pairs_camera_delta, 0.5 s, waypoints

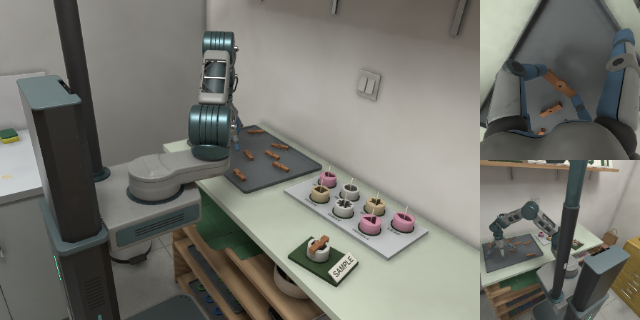R -64 -87 1566, -3 88 47, 88 -20 44, 71, tips 0 -44 157, 114 0 147, 0 46 157, -113 0 147. Base. Camera 713, 3 -88 -47

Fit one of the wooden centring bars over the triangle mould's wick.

position x=+41 y=-51 z=-76 rotation rx=-0.5 ry=+8.5 rz=+4.5 grip=-14 thumb thumb_x=+0 thumb_y=+3 thumb_z=-1 index index_x=-2 index_y=+0 index_z=+1 middle middle_x=+0 middle_y=-6 middle_z=-1 ring ring_x=+1 ring_y=+0 ring_z=+1 | base forward=+1 left=+0 turn_left=+0.0
